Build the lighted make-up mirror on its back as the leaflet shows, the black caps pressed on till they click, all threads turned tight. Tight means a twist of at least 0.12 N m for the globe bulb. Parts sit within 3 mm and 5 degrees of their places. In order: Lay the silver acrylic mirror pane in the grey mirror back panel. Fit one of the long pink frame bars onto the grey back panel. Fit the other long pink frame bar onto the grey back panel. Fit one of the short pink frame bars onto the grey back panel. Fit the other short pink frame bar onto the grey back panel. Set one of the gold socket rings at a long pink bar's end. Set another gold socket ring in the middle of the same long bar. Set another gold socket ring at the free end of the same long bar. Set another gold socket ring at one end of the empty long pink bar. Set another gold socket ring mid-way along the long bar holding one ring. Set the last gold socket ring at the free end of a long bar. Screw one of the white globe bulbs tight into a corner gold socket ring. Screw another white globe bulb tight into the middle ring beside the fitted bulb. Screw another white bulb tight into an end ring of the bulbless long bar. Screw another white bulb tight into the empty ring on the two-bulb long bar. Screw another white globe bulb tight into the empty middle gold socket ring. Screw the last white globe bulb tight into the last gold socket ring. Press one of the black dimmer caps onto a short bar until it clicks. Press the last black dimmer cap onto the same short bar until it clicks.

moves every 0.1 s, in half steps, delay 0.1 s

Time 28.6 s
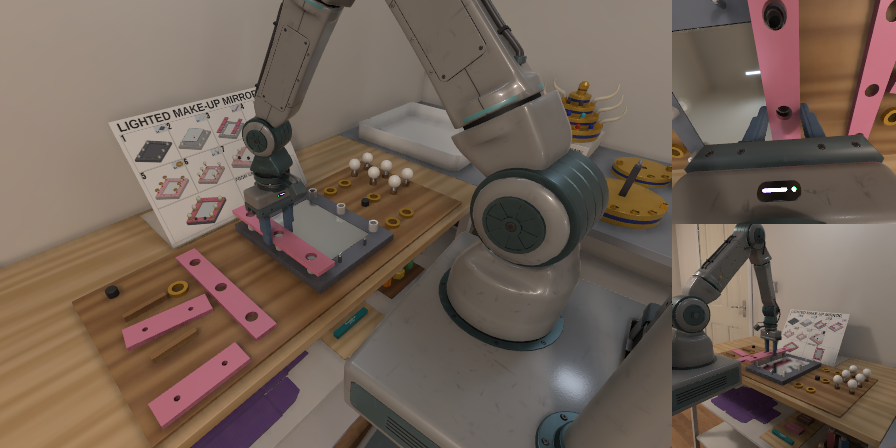C536 R471613403500600500430500429044e513479383

R502510500
R500508500
R502508500
R500508500
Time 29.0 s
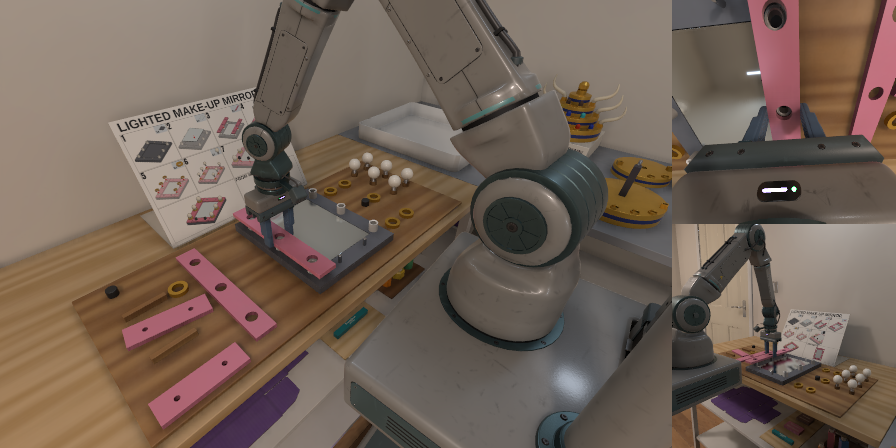C536 R471615403501600501430501428044e512480384

hold
hold
hold
R500512500
R500524500
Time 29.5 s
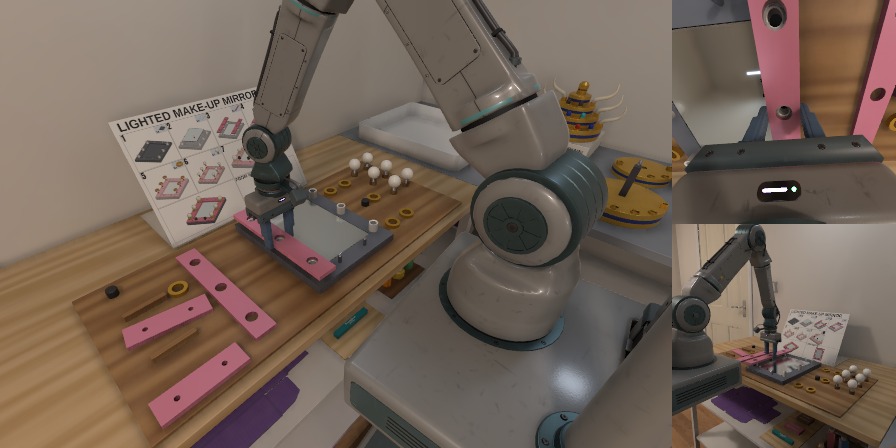C536 R471616403501600501430501428044e511481384

R500526498
R500516498
hold
R500502500
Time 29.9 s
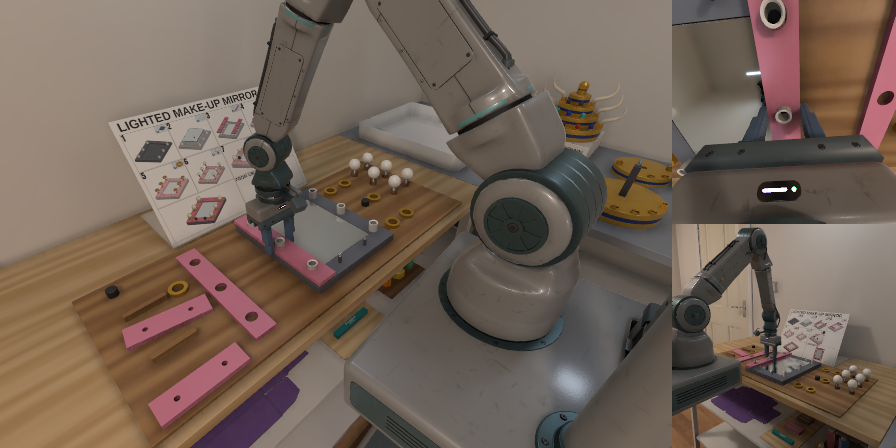C536 R471620403501600501430501428044e509484385

hold
hold
R500500500500500498514
hold
hold
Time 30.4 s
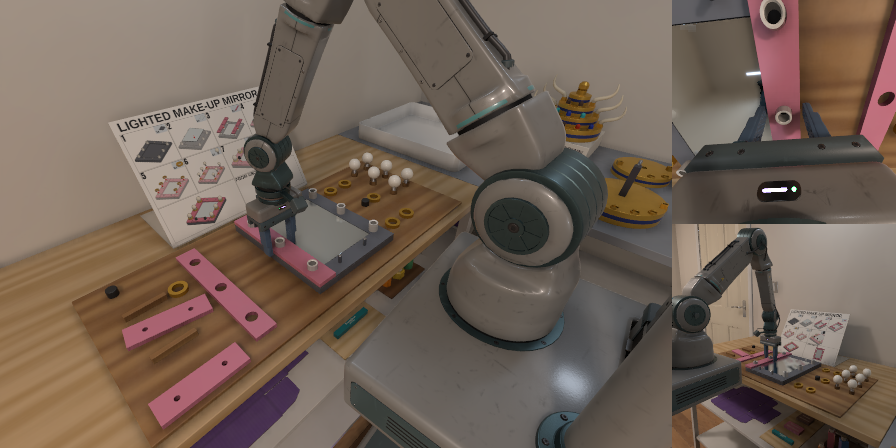C536 R471620403501600500430501428058e509484385

hold
R500492500
R500478500
R500472500
hold
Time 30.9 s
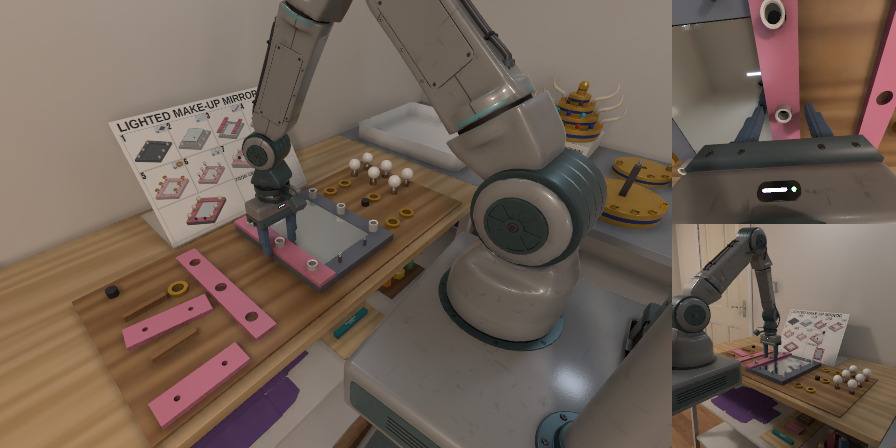C536 R471618403501600500430501428058e510483385

hold
hold
hold
R486478491500500502500
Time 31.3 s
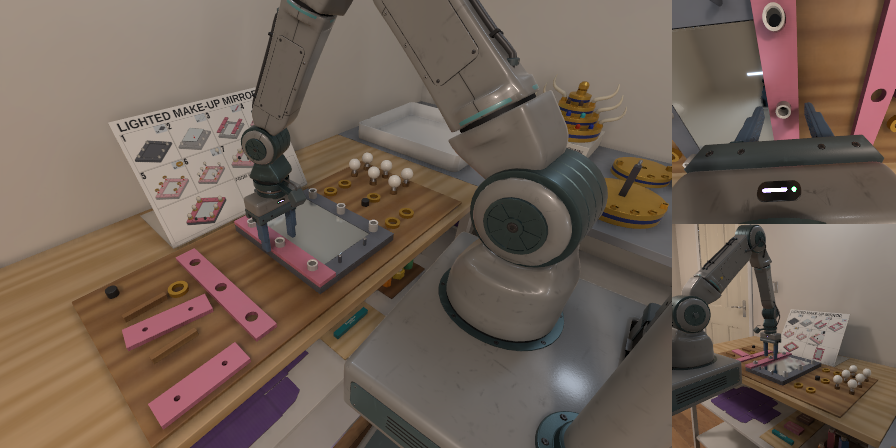C536 R471616403501600500430501428058e511481384

R468460478e513482485
R442464460498500502500e495490477
R425486447e467508473
R410500438e450518468
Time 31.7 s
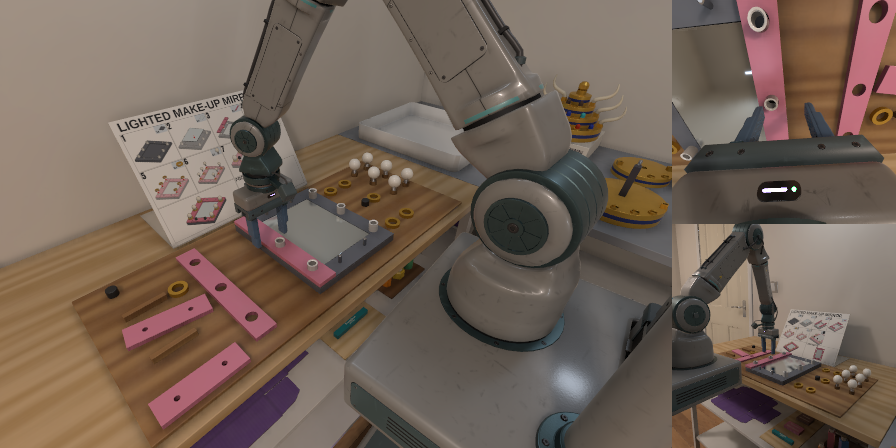C536 R463610398500600500430500428058e509480380

R410502436e448520469
R415506439e446526469
R420514444e447530473
R442528460
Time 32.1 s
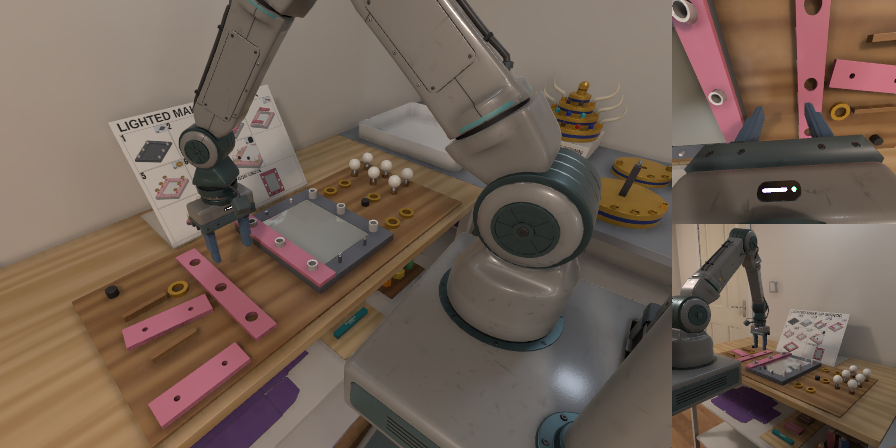C536 R445611385500600500430500428058e498485373

R468536478
R490530494500502502500
R498516498
R502506500
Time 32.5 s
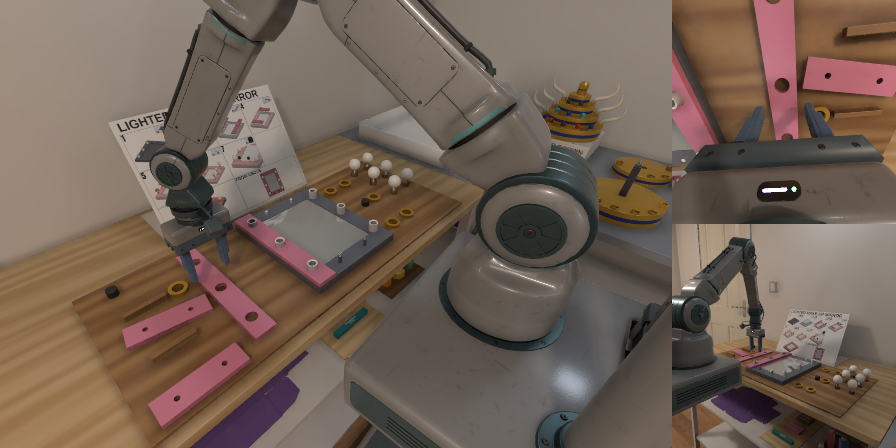C536 R439617381500600500430500429058e493490372

hold
R500502502
hold
hold
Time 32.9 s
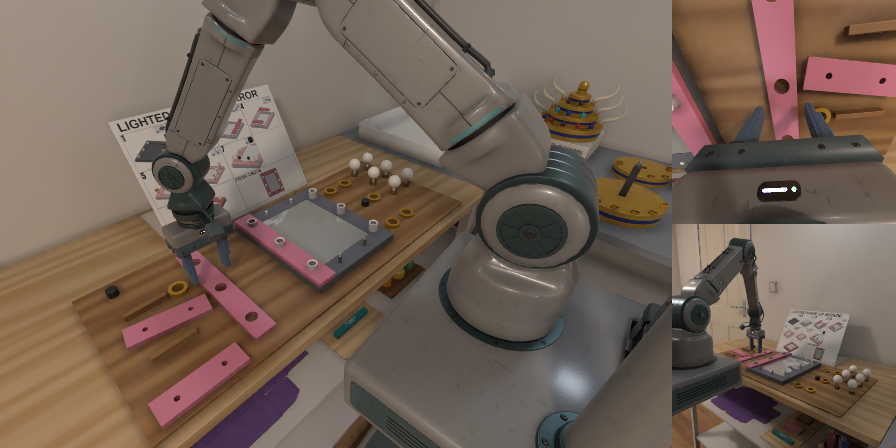C536 R439618381500600500430500429058e493490373

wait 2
R500518500500498498500
R500536502
R500540502
R500526500
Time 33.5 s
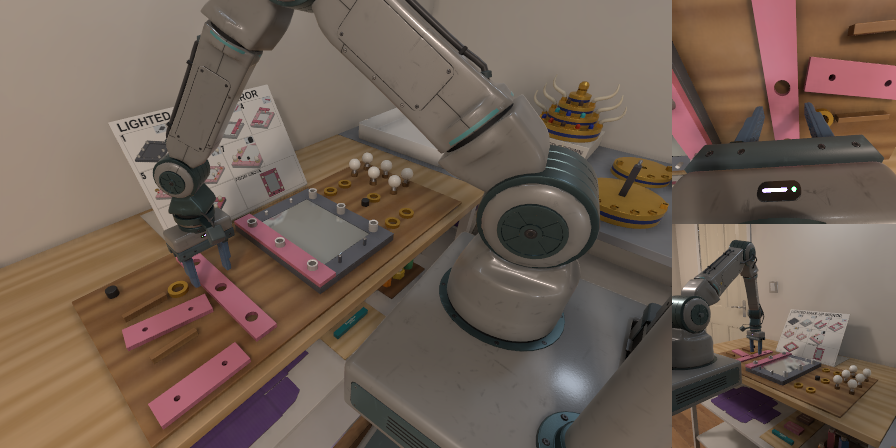C536 R439623382501600500430500428058e490494374

R500512500
R500504500
hold
R500498500500500500460
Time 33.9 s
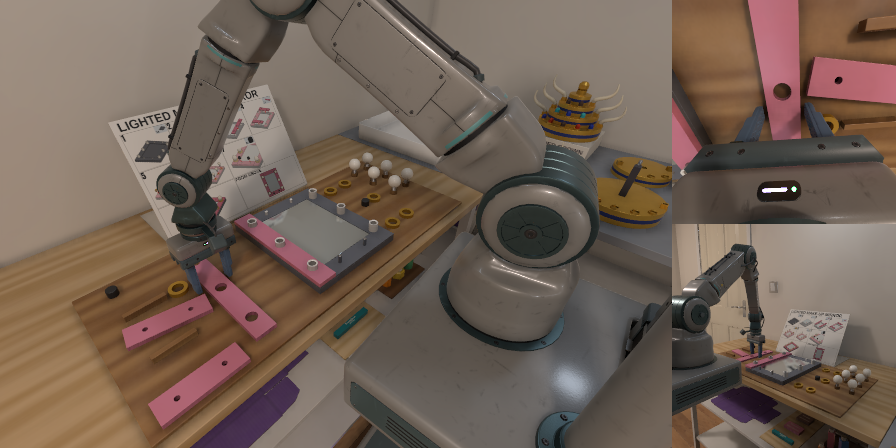C536 R439625381501600500430500428058e490495374

R500500500500500500460
R500500500500500500460
R500500500500500500490
R500500500500500500490
R500500500500500500490
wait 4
R502464500
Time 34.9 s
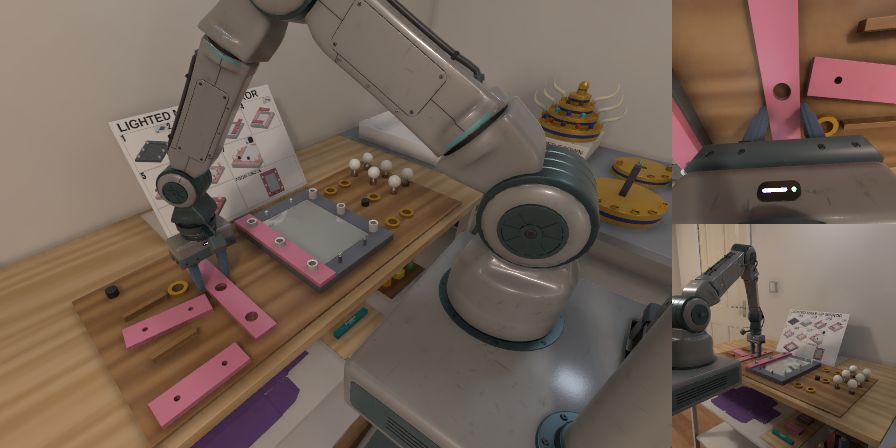C536 R439625381501600500430500428044e490495374

R505430503
R521408522
R543418544
R562448566
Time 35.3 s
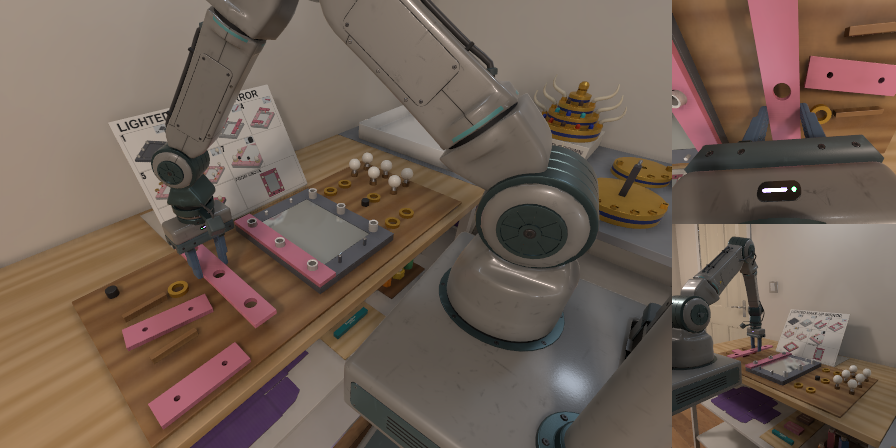C536 R441612384500600500430500428044e499484373

R577478579500500500500
R582496584
R583498588
R585500585e558492547
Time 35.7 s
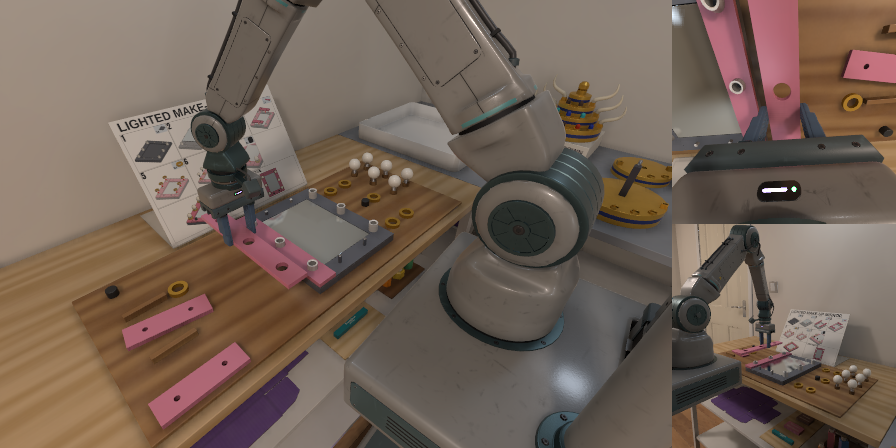C536 R457607400500600500430500428044e511480381

R583500586500502500500
R583500586
R583500586
R585500585
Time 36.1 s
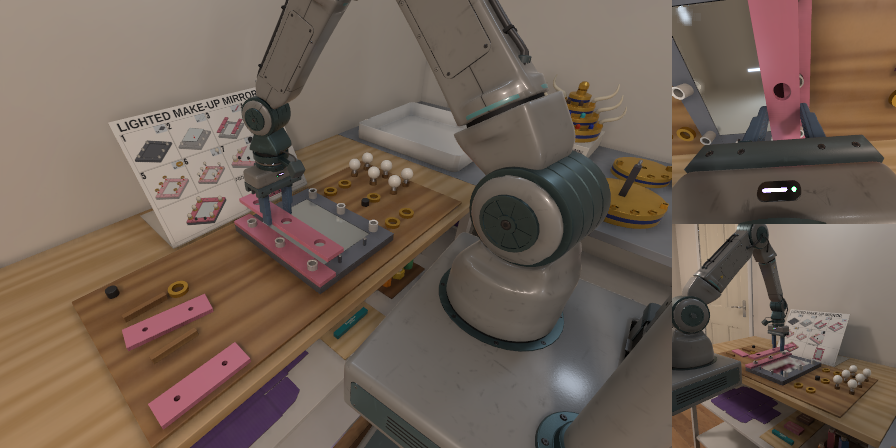C536 R474607417500600500430500429044e522479390

R585500587
R583500588
R580502582
R566514567
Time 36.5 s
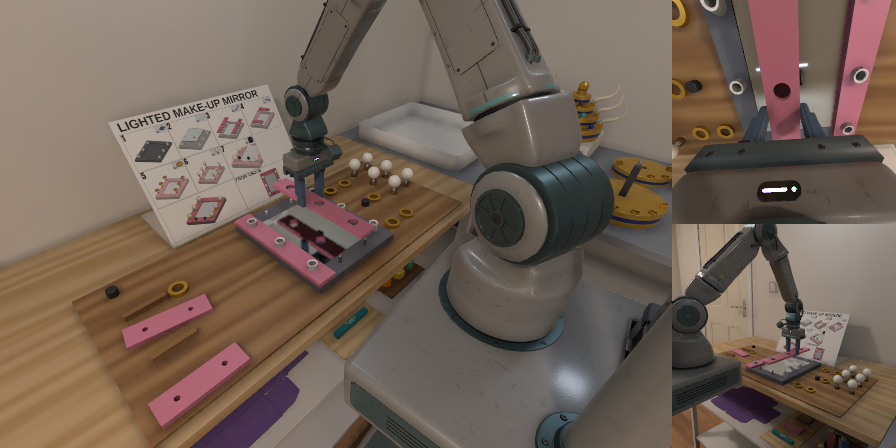C536 R491607434500600499430500429044e533480397

R548526551
R525528527
R508518510
R500508500
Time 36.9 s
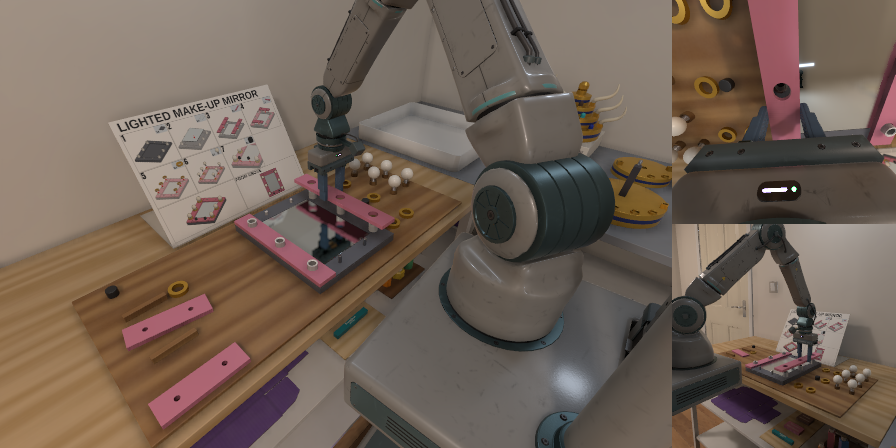C536 R500612443500600499430500429044e536484402

hold
R500500500
hold
hold
hold
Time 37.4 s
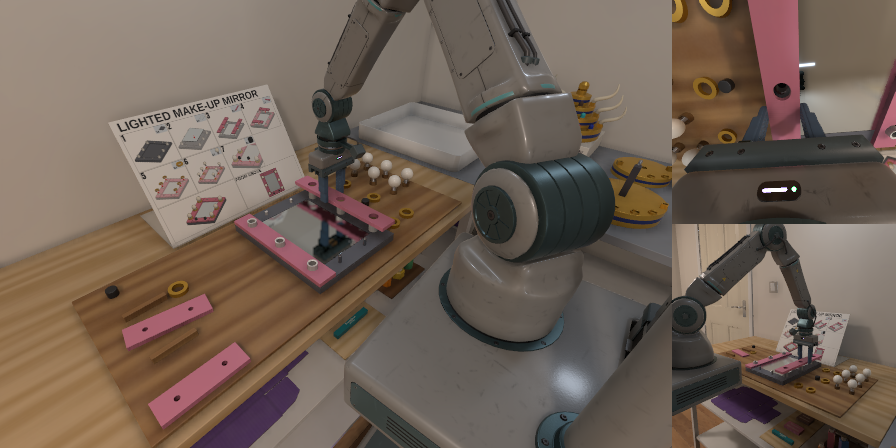C536 R500612443500600500430500429044e536484403

hold
R502504498
R502510498502498498500
R502510500
R500508500
R502508502
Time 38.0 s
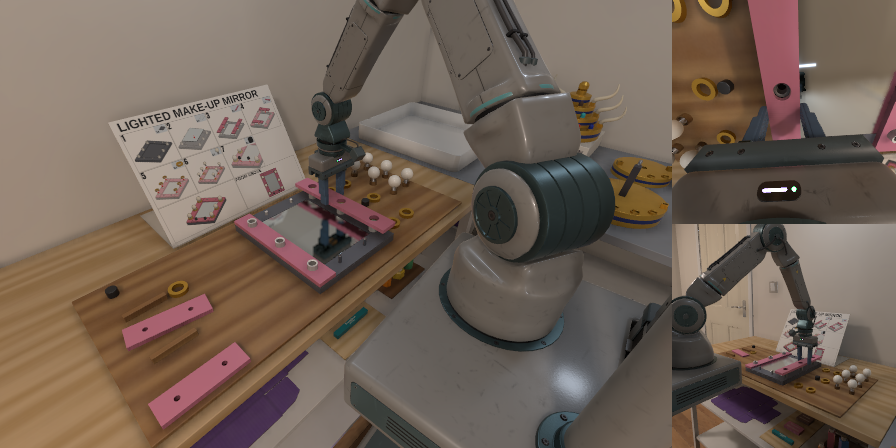C536 R500614443501600500430501428044e535485403

R502508500
hold
hold
R500500500
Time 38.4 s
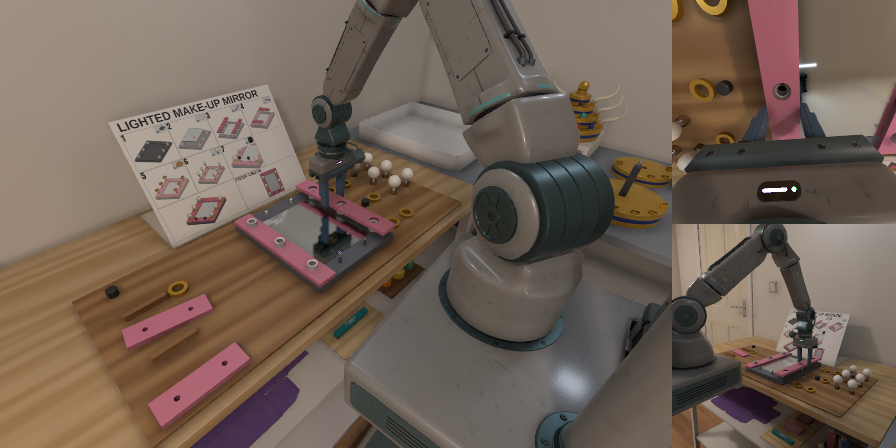C536 R500615443501600500430501428044e534485403

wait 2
R500512500
R500522500
R500524502
R500516500
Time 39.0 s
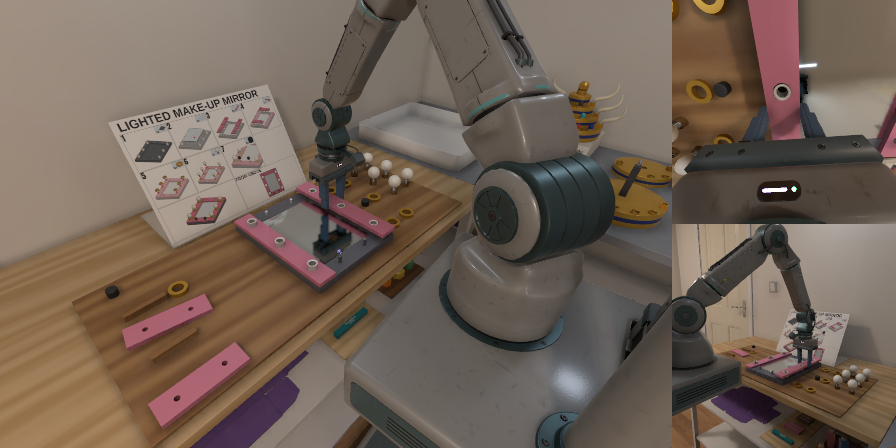C536 R500618443501600500430501428044e533488405

R502508500
hold
hold
R500502500500500500514
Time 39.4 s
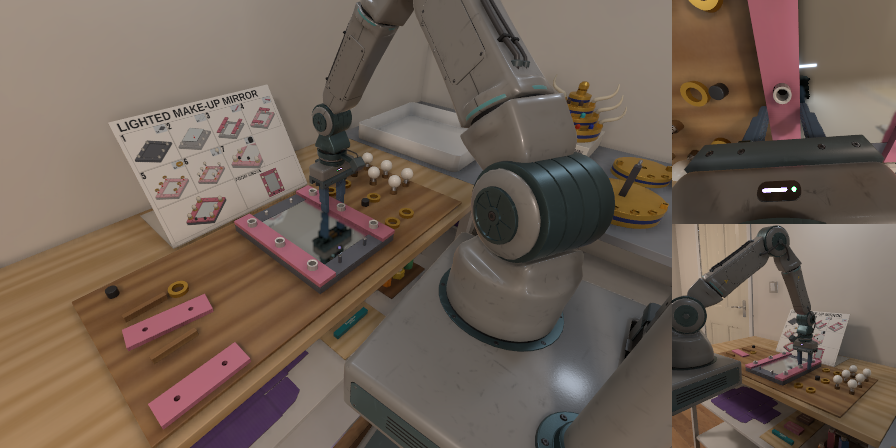C536 R500620443501600500430501428044e533488405

hold
hold
R500498500
R500490500
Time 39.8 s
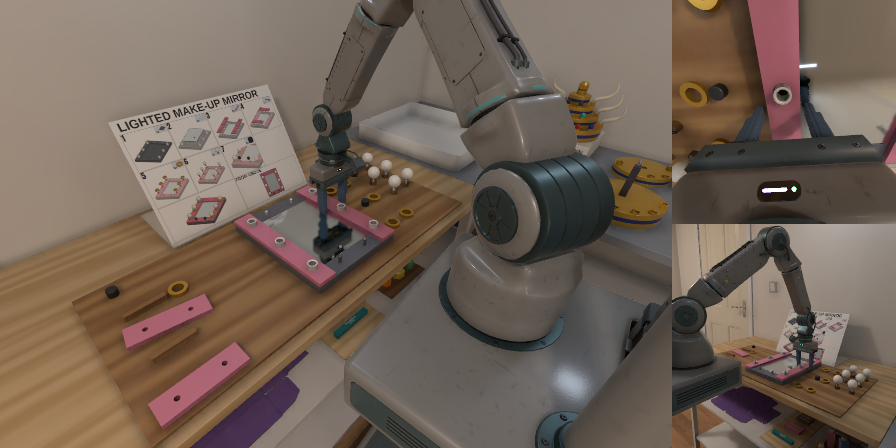C536 R500620443501600500430501428058e533488406

R500476500
R500472500
hold
hold
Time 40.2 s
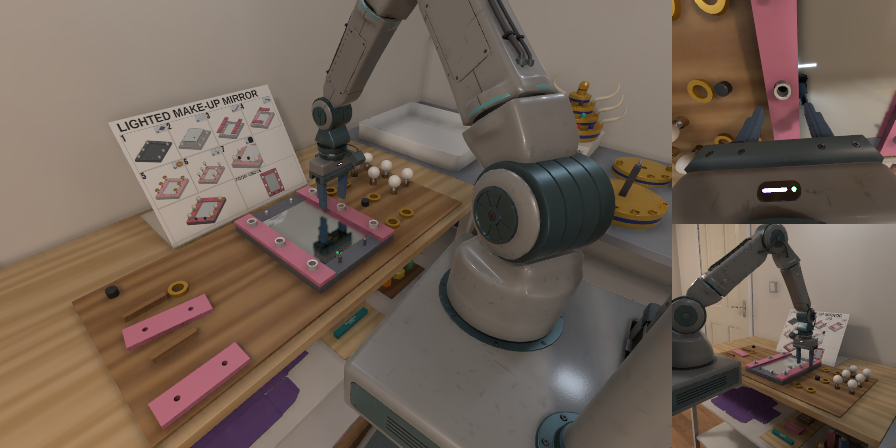C536 R500616443501600500430501428058e534486404

hold
hold
R494478483500490500500
R483462463500478502500
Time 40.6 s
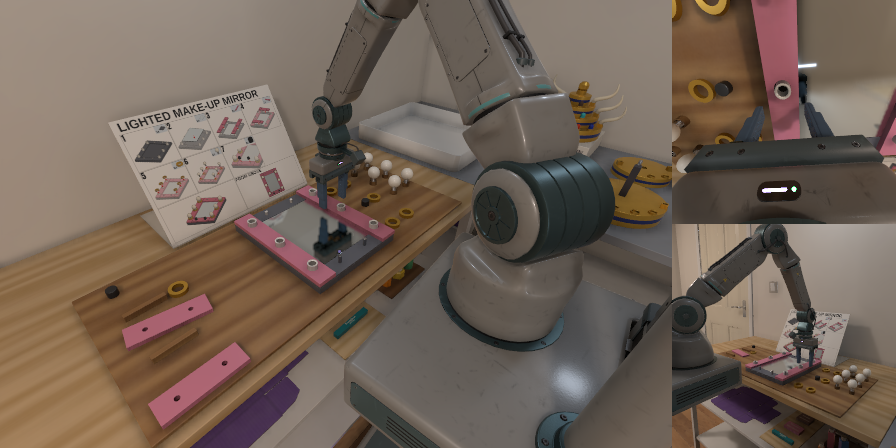C536 R500616443501600500431501428058e534486404

R471466433500468502500e505466468
R461486408500464500500
R454500396498462500500
R453500392500460500500
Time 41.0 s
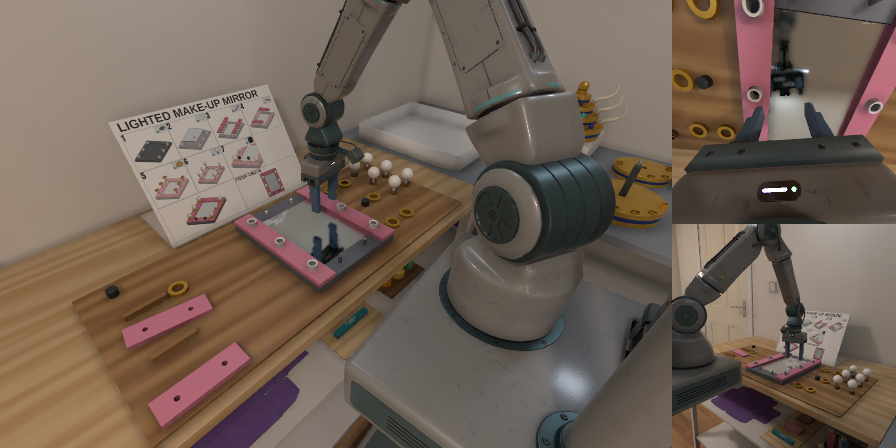C536 R494611429500600500448500414058e534480398

R455500391500460500500
R455500391500462500500
R453500392498462500500
R453500392498462500500
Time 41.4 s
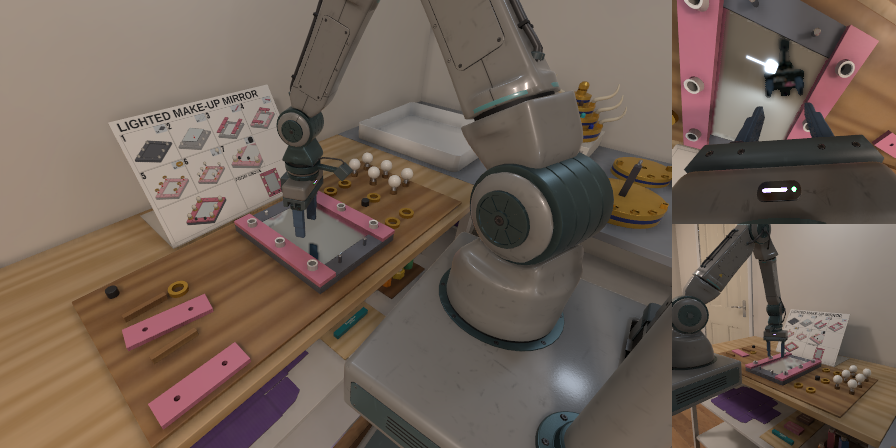C536 R483611404500600500477500403058e524476387

R454500394500460500500
R454500394500460500500
R453500392500460500500
R455500391500462500500
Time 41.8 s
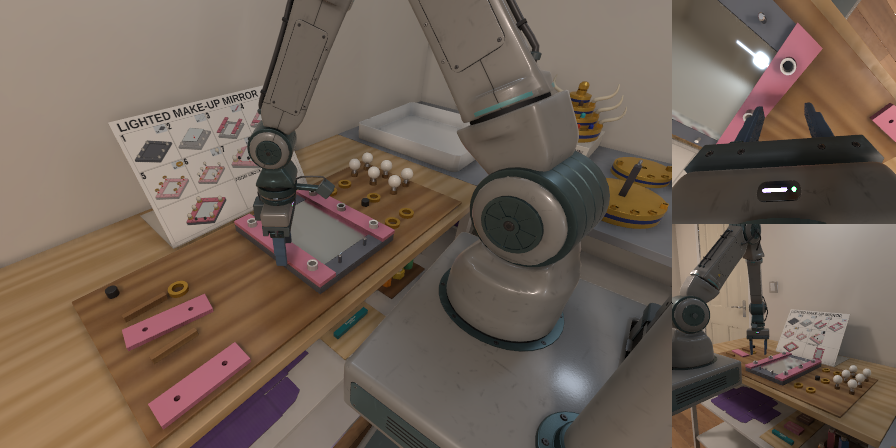C536 R473611382500600500505500400058e516474378

R455500391500462500500
R456500393500462500500e462508466
R456500393498460500500e462512468
R454500394498460500500e461514464
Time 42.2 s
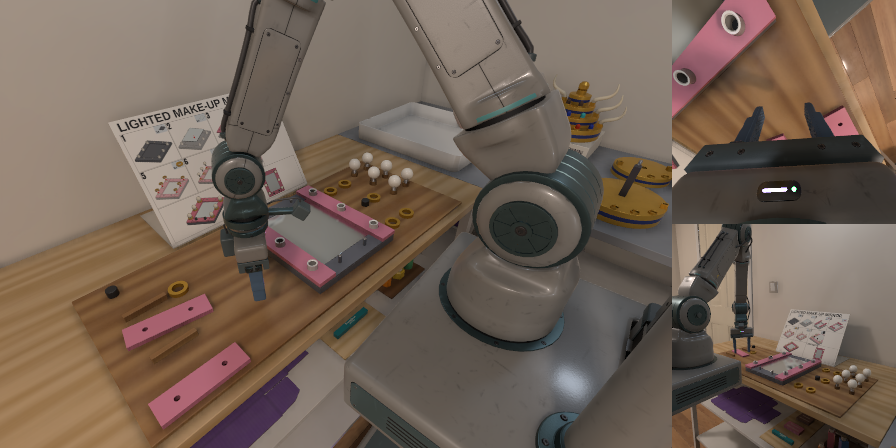C536 R464611360500600500532500405058e507476369

R454500394500462500500e458516458
R454500394500462500500
R456502395500462500500
R459506401500462500500
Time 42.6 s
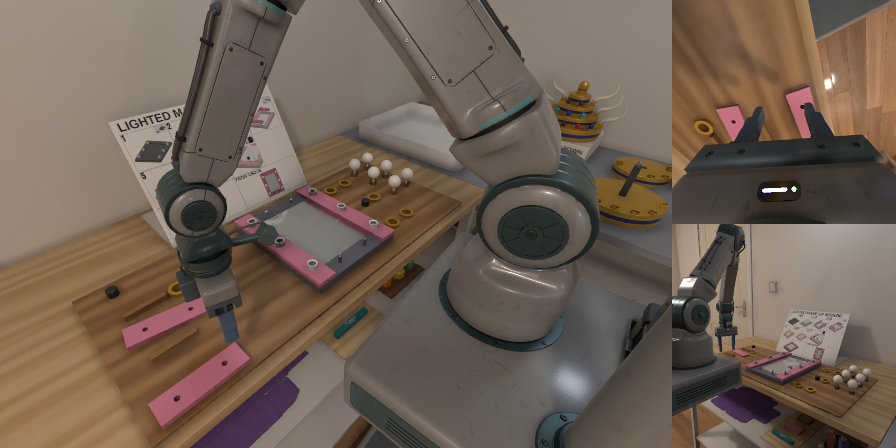C536 R454611339500600500556500417058e499479361

R468522423500468500500
R479534451498476500500
R489532480498486500500
R497520495
